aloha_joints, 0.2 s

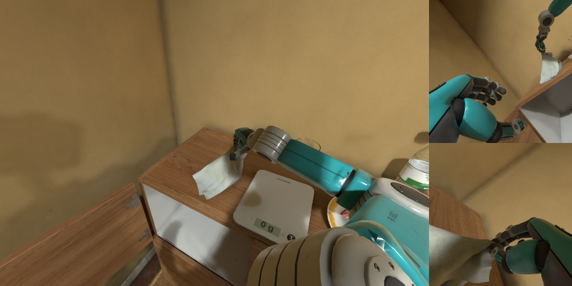R joints -53 53 65 111 33 -42 46, 253 -492 927, 35 -31 -89, 66 -59 47, 0, tips 10 31 80, 13 39 82, 3 40 82, -8 35 81, -18 36 72. L joints 45 50 -78 106 6 27 53, 290 -9 860, 8 -82 -56, -26 52 -81, 34, tips 10 -9 82, 14 -53 83, 2 -53 83, -8 -54 80, -18 -55 72. Torso joints 313. Head -60 33. Camera 89 -79 1224, 42 -73 -55, -87 -50 0
[0.793, 0.874, -1.357, 1.850, 0.103, 0.464, 0.923, 0.54, 0.010, -0.009, 0.082, 0.014, -0.053, 0.083, 0.002, -0.053, 0.083, -0.008, -0.054, 0.080, -0.018, -0.055, 0.072, -0.930, 0.924, 1.131, 1.940, 0.572, -0.740, 0.798, 0.00, 0.010, 0.031, 0.080, 0.013, 0.039, 0.082, 0.003, 0.040, 0.082, -0.008, 0.035, 0.081, -0.018, 0.036, 0.072, 0.313, -1.046, 0.576]

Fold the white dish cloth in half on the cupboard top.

[0.793, 0.875, -1.357, 1.852, 0.104, 0.462, 0.923, 0.55, 0.010, -0.009, 0.082, 0.014, -0.053, 0.083, 0.002, -0.053, 0.083, -0.008, -0.053, 0.080, -0.018, -0.055, 0.072, -0.854, 0.956, 1.145, 1.980, 0.580, -0.849, 0.778, 0.00, 0.012, 0.040, 0.075, 0.013, 0.030, 0.079, 0.003, 0.038, 0.081, -0.008, 0.036, 0.081, -0.018, 0.036, 0.072, 0.313, -1.046, 0.577]
